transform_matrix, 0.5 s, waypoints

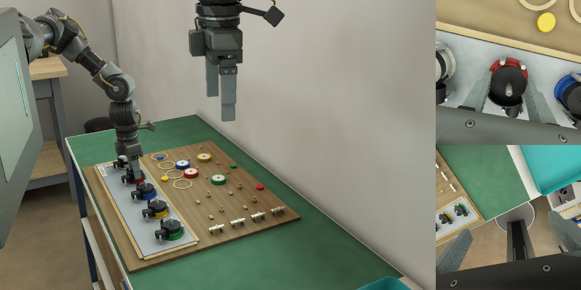R 456 -31 1308, 0 0 -100, 0 -100 0, 110. L 302 588 872, 8 2 -100, 25 -97 0, 47. Base. Camera 317 -689 1539, 18 89 -42, 98 -21 -1
right matrix: 1.000 0.000 0.000 0.456 0.000 -1.000 0.000 -0.031 0.000 0.000 -1.000 1.308; gripper: 0.110
left matrix: 0.966 0.249 0.075 0.302 0.248 -0.969 0.023 0.588 0.079 -0.003 -0.997 0.872; gripper: 0.047
base: 0.000 0.000 0.000

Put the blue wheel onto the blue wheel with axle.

right matrix: 1.000 0.000 0.000 0.456 0.000 -1.000 0.000 -0.030 0.000 0.000 -1.000 1.308
left matrix: 0.966 0.249 0.075 0.303 0.248 -0.969 0.022 0.587 0.078 -0.002 -0.997 0.873; gripper: 0.058
